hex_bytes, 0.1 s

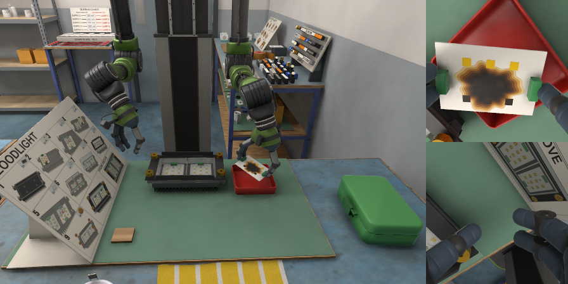R -267 469 771, 0 100 1, -88 -1 48, 29, tips 0 -23 145, 12 23 147, -12 23 147. L 145 503 725, -14 98 13, 71 19 -67, 91, tips 0 46 146, 12 -62 146, -12 -61 146. Base. Camera 1347, 1 50 87, 100 -1 0

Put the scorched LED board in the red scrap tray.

800800800800800800C518008008008008008008008008007ED8168577F780B7FE660800800800800800800800800800800800800
